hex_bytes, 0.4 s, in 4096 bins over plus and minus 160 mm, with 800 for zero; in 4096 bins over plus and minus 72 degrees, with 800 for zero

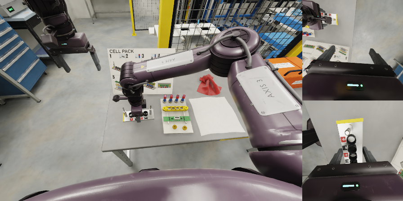R -68 537 310, 0 100 0, -10 0 99, 64. L -271 279 374, 0 100 0, -100 0 -10, 110. Base. Head -6 53. Camera 623, 0 80 60, 100 0 0

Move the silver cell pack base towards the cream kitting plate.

809802A29800800800830800800800800800800000800800800800800
